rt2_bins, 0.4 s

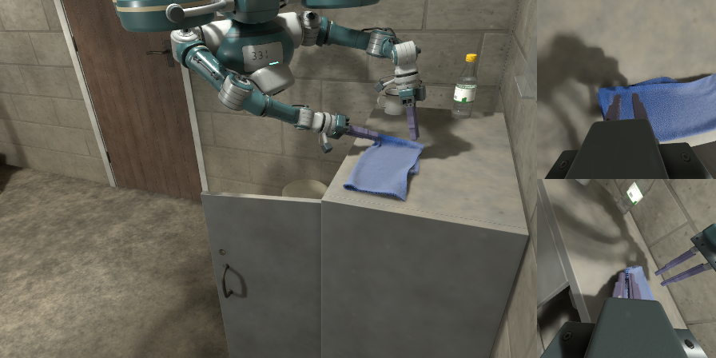R 299 281 938, 26 90 -34, 71 5 70, 4. L 407 346 967, 25 8 -96, 63 -77 10, 20. Camera 1237 -397 1435, -82 29 -49, 36 93 -7

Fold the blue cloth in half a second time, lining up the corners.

0 128 128 128 128 128 128 255 113 137 108 123 161 135 142
